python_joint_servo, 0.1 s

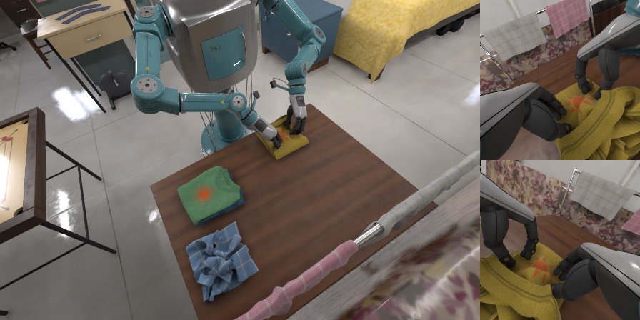R joints 88 30 -105 100 30 -45 96, 559 -34 748, 0 32 -95, 99 14 4, 18, tips 15 31 124, 21 63 125, 4 64 125. L joints 51 30 -58 105 27 -62 60, 547 57 748, 0 -32 -95, -99 14 -4, 18, tips 15 -31 125, 21 -63 126, 4 -63 126. Torso joints 204. Base. Camera 1022 -370 1430, -55 21 -81, 51 85 -12
right.servo_j([1.537, 0.531, -1.832, 1.750, 0.528, -0.790, 1.674])
right.gripper.move(0.018)
right.move_thumb(0.015, 0.031, 0.124)
right.move_index(0.021, 0.063, 0.125)
right.move_middle(0.004, 0.064, 0.125)
left.servo_j([0.893, 0.529, -1.012, 1.827, 0.466, -1.079, 1.041])
left.gripper.move(0.018)
left.move_thumb(0.015, -0.031, 0.125)
left.move_index(0.021, -0.063, 0.126)
left.move_middle(0.004, -0.063, 0.126)
torso.move(0.204)
base.move(0.000, 0.000, 0.000)

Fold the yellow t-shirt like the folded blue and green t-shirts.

right.servo_j([1.545, 0.524, -1.837, 1.734, 0.564, -0.780, 1.657])
right.move_thumb(0.015, 0.030, 0.124)
right.move_middle(0.004, 0.063, 0.125)
left.servo_j([0.901, 0.526, -1.010, 1.819, 0.490, -1.087, 1.034])
left.move_thumb(0.015, -0.030, 0.125)
left.move_index(0.021, -0.063, 0.125)
